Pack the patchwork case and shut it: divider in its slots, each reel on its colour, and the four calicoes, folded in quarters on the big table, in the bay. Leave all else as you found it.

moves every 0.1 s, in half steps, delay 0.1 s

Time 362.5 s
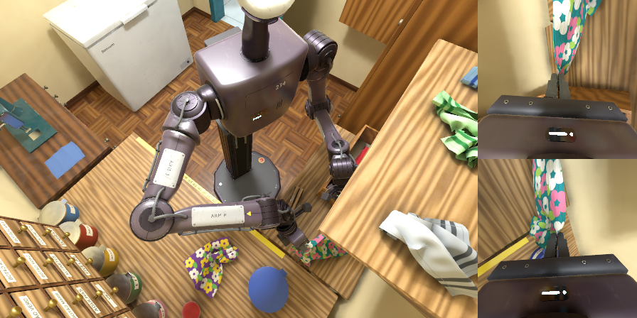C566 R545707260549575455540435435003e441628273 L588708286526576440456565562003e574698404

R498490501
L499496502498500499500
hold
hold
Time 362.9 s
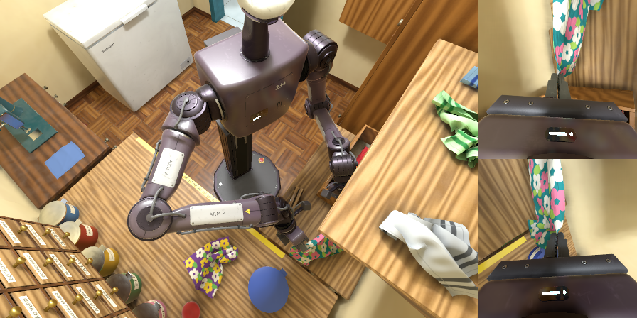C566 R544705260549573453540433437003e440627273 L588707286525574437458567561003e574698405

hold
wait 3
L501496504
R499490502497502497500 L501488504497500497500
R499478502495502496500 L501478502495502496500
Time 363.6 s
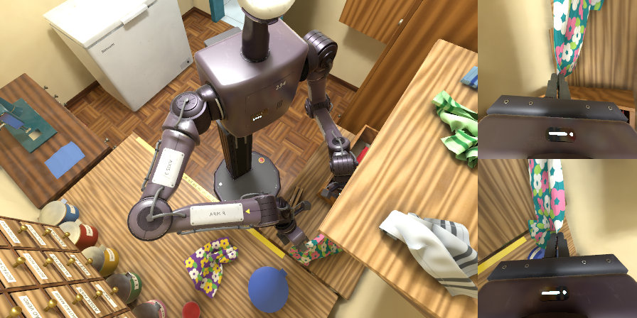C566 R544705260549573453539433437003e440627273 L588706286526573437458567561003e574698406

R499464502491502495500 L503466503493502496500
R499454504489502495500 L503454505490502493500
R497448503487502494500 L505446505488504492500
R499442502485502494500 L505440505486504492500
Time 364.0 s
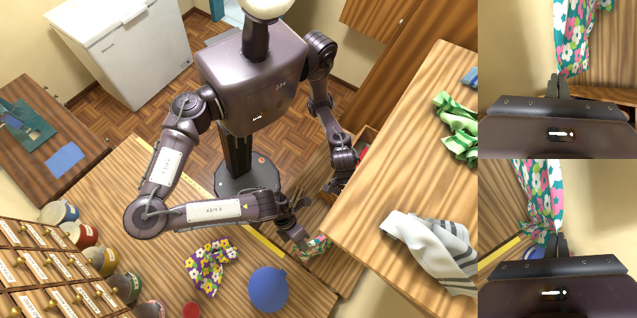C566 R544697260551568447536427441003e439625273 L589698287528568432462573557003e577697407

R498440501486502492500e492480500 L503438505486504492500
R499440502486502492500 L505440505486504490500
R499448502487502494500 L505446505488502492500e501500498
R498458501489502495500 L505454505490502493500e495502495
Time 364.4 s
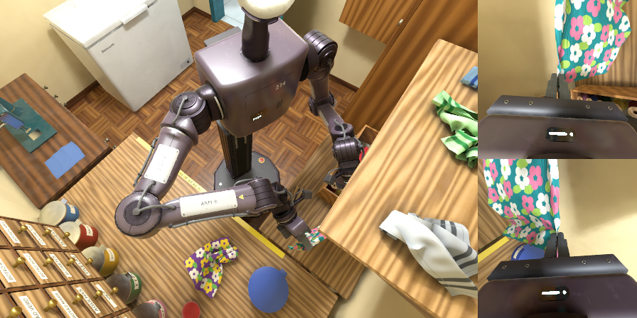C566 R544686260554560441531420448003e437621274 L589686287529560425468580551003e578696408

R498468499491502495500 L503466505491502495500e501500496
R498478501494502498500 L503476503495500496500e507498498
R498488501 L503488503e503498497
Le503498497
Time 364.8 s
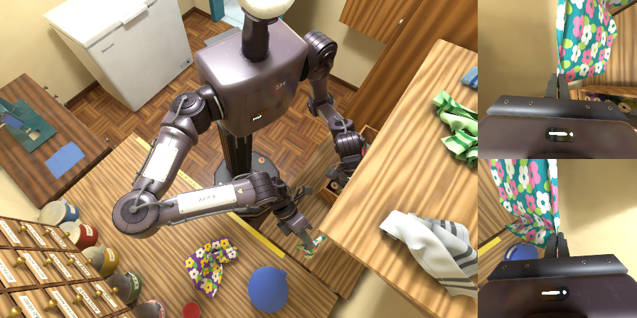C566 R544678260555554436528416453003e436620274 L590678287530554421472584547003e577697407

hold
hold
hold
hold
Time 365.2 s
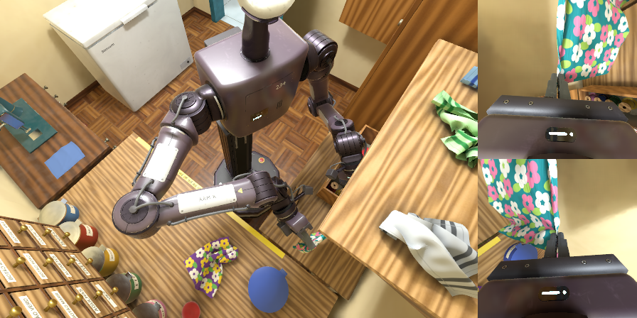C566 R544678260555554436528416453003e436620274 L590678287530554421472584547003e577697407

hold
hold
hold
hold
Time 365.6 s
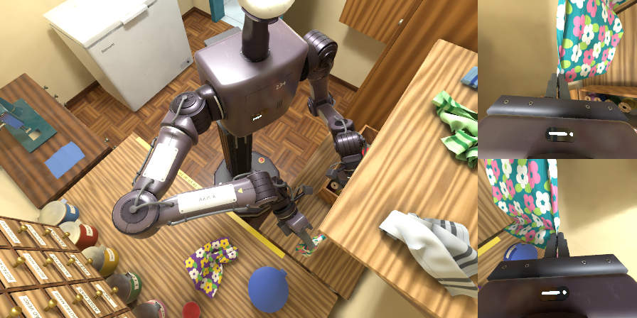C566 R544678260555554436528416453003e436620274 L590678287530554421472584547003e577697407

hold
hold
hold
hold
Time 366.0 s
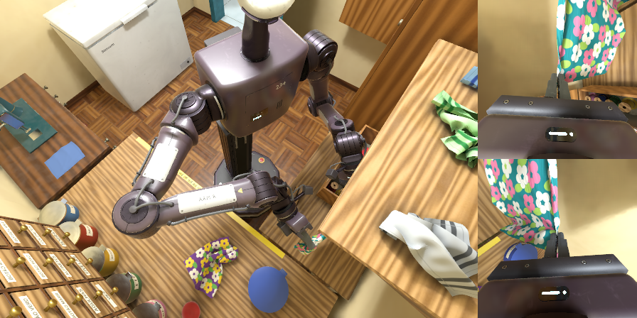C566 R544678260555554436528416453003e436620274 L590678287530554421472584547003e577697407

hold
hold
hold
hold
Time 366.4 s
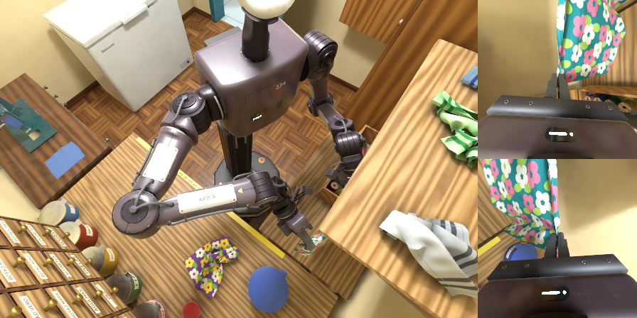C566 R544678260555554436528416453003e436620274 L590678287530554421472584547003e577697407

hold
hold
hold
hold
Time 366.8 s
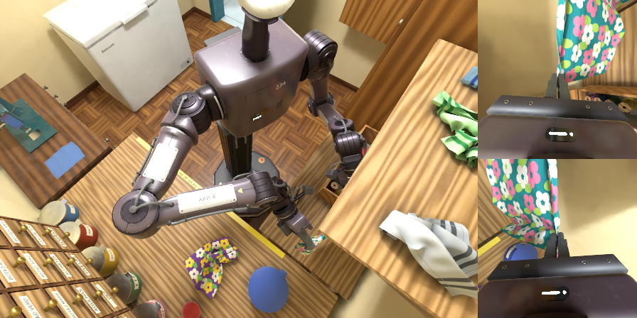C566 R544678260555554436528416453003e436620274 L590678287530554421472584547003e577697407

hold
hold
hold
hold
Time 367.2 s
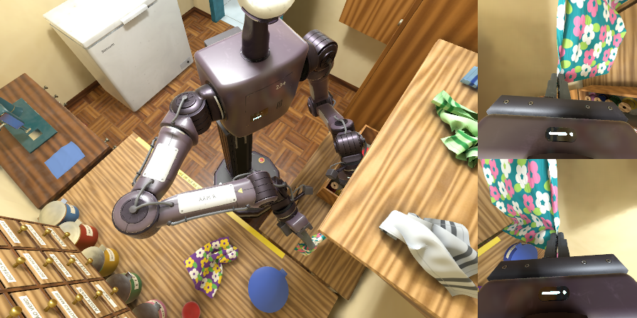C566 R544678260555554436528416453003e436620274 L590678287530554421472584547003e577697407

hold
B500500498
B498499491
B494497478
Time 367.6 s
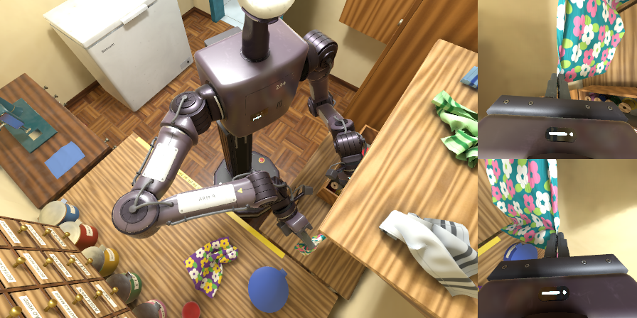C566 R544678260555554436528416453003e436620274 L589678287529554421472584547003e577697407

B491494464
B488493452
R491498502 B485492442
B483491435
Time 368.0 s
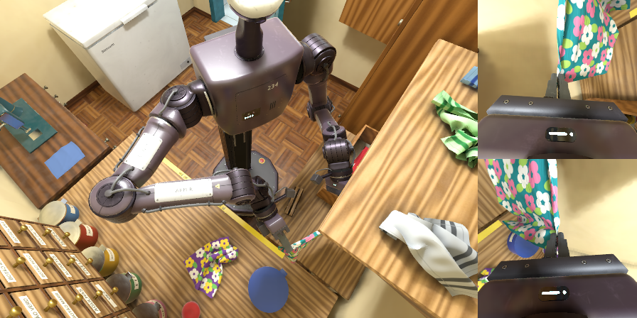C566 R523678257546554430522416450003e421620283 L572678279519554418478584550003e575697401

B482490430
B482490428
B482490428
B483491431
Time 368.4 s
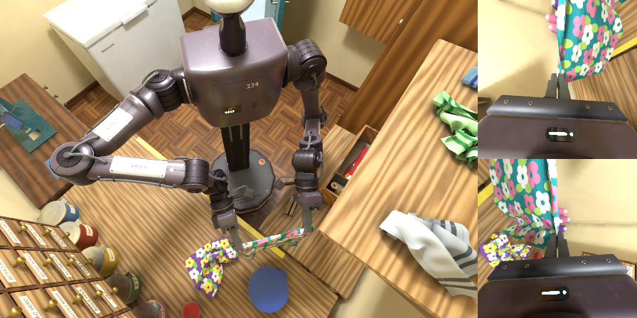C566 R486678260530554421511416446003e393619306 L538678270501554416489584553003e568697389

R499500502 B484492437
B486493446
B489494456
B492495469
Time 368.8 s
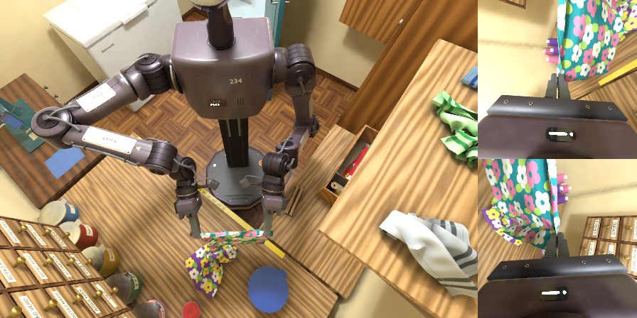C566 R455678268515554417500416446003e371620333 L508678269486554417500584554003e560697379

L506502500500500500500 B496497482
B499499492
B500498490
B498494478
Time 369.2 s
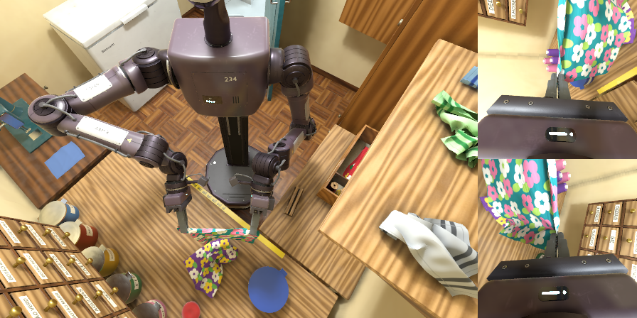C566 R447678271511554417498416446003e365620342 L500678269481554418502584554003e556697376

B497489463
R490498507498500499500 B496486450
B495483440
B494481434
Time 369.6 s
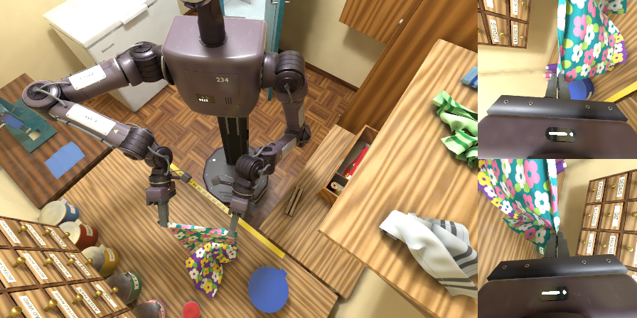C566 R426678278500554416491416447003e355620356 L479678269471554421509584554003e548697370

B494480430
B494480427
B494481428
B494482432
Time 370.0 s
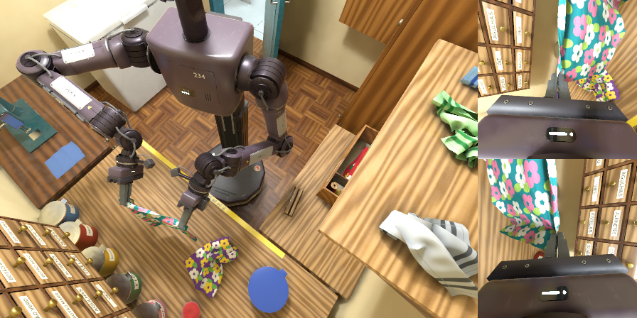C566 R390678296482553417480416450003e338620387 L439678276454554429521584550003e530697359

B495483439
B496485448
B496489459
B497493471
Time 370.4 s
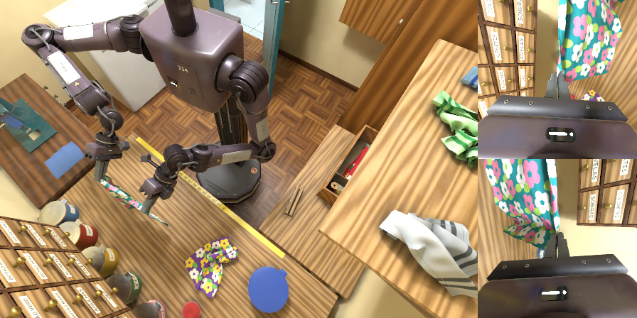C566 R364678317468553422471416455003e330620417 L409678288443554438529584546003e513697353

B499496484
hold
hold
hold
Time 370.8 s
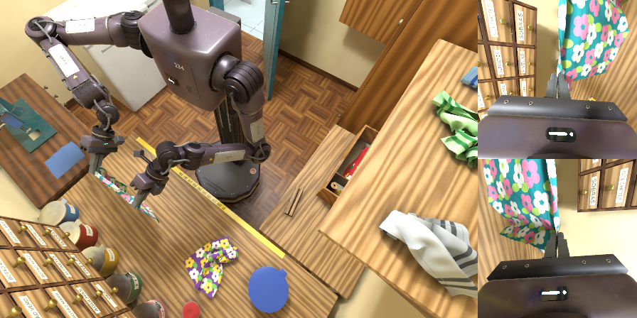C566 R359678322464553423469416456003e329620426 L404678291440554441531584544003e508697352

hold
hold
R501498504 L501498504
hold
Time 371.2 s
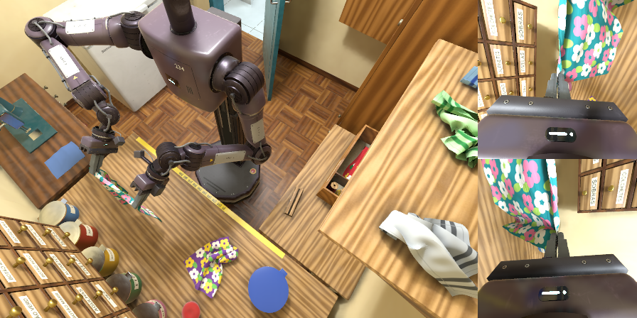C566 R360678321464553423469416456003e329620426 L404678291440554441531584545003e508697352

R502498501500500500500
hold
hold
hold
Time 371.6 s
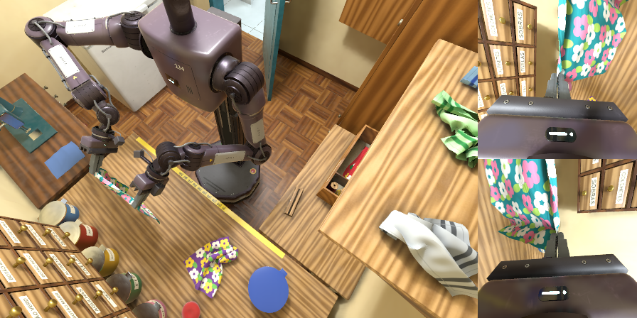C566 R360678321464553423469416456003e329620426 L404678291440554441531584545003e508697351

hold
hold
hold
hold
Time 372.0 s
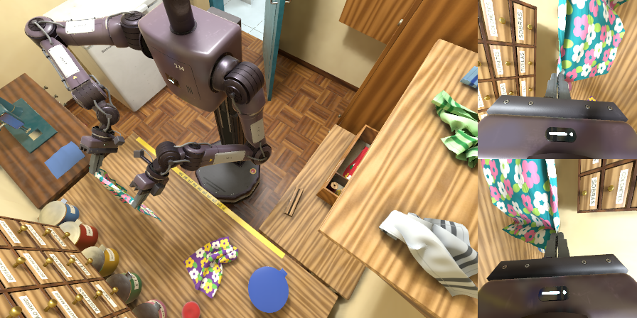C566 R360678321464553423469416456003e329620426 L403678291440554441531584545003e508697351

hold
hold
hold
hold
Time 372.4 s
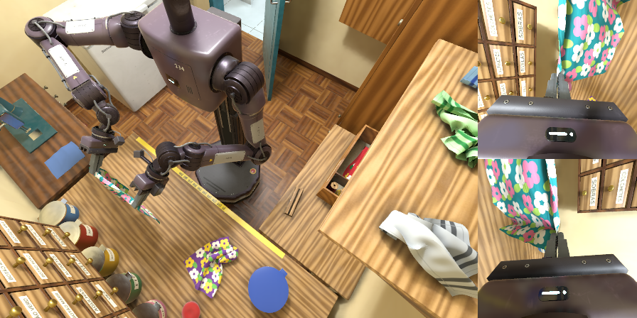C566 R360678321464554423469416456003e329620426 L403678291440554441531584545003e508697351

hold
hold
hold
hold
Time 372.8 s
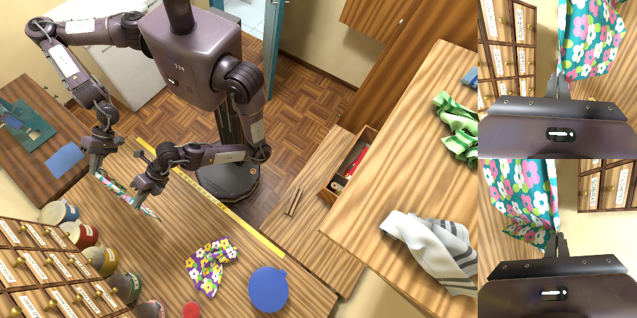C566 R360678321464554423469416456003e329620426 L403678291440554441531584545003e508697351

hold
hold
hold
hold
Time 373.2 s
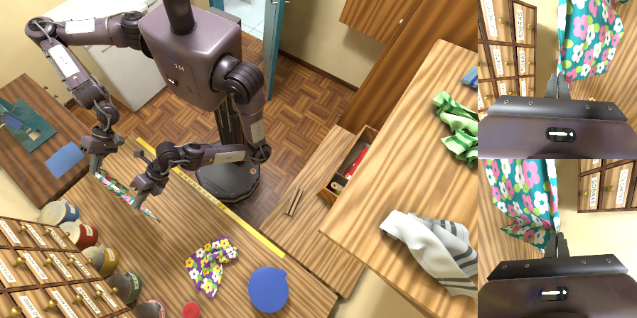C566 R360678321464554423469416456003e329620426 L403678291440554441531584545003e508697351

hold
hold
hold
hold
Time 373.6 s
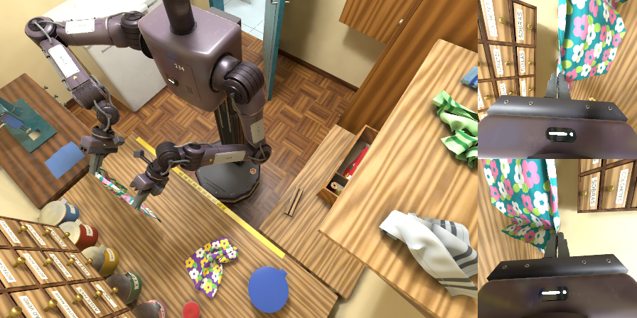C566 R360678321464554423469416456003e329620426 L403678291440554441531584545003e508697351

hold
hold
hold
hold
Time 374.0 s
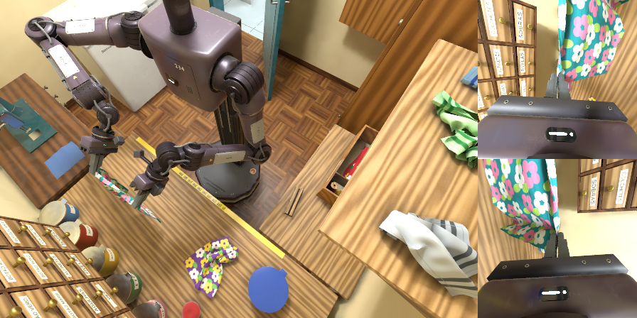C566 R360678321464554423469416456003e329620426 L403678291440554441531584545003e508697351

hold
hold
hold
hold
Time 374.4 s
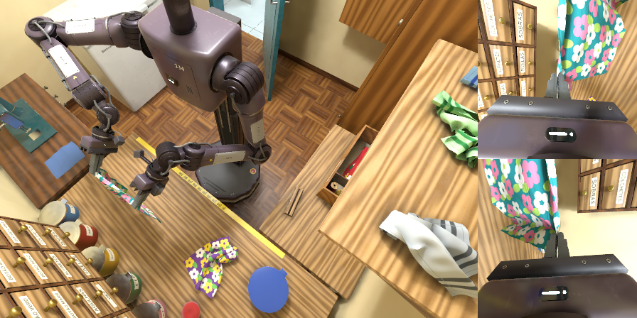C566 R360678321464554423469416456003e329620426 L403678291440554441531584545003e508697351

hold
hold
R512502503501498498500 L512502501501500498500
R522504504504496495500 L522504504503498497500
R534506505505496491500 L534508505506496493500
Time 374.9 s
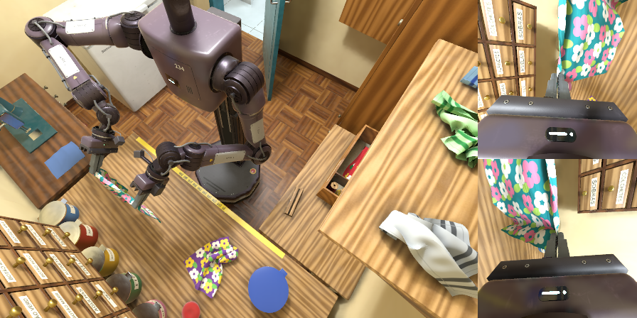C566 R360678321465554423469416455003e329620426 L404678291440554441532584545003e508697353

R544510506507494490500 L544510506509496490500
R552512506508490486500 L550512506510494488500
R556514508509490484500 L554514507510492486500
R560516507511490484500 L559518506512494487500
